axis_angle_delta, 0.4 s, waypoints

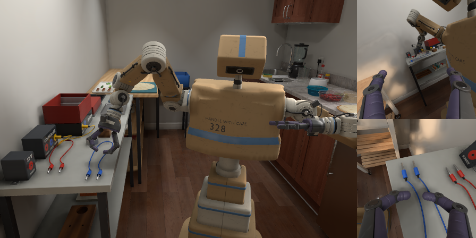R 359 -494 56, 59 -11 -80, -3 -99 11, 22, tips 0 -20 130, 0 19 131. L 258 152 215, 7 -99 -7, -96 -5 -27, 126, tips 0 75 146, 0 -74 147. Base. Camera 1151 4 525, -92 -22 -34, -24 97 3

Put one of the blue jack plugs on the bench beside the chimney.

right position: 4.1 2.6 -2.4; rotation: -0.07 -0.04 1.00 9.1; gripper: 2.2; thumb: 0.0 0.0 0.0; index: 0.0 0.1 0.0
left position: 0.0 0.0 0.0
base: 0.0 0.0 0.0
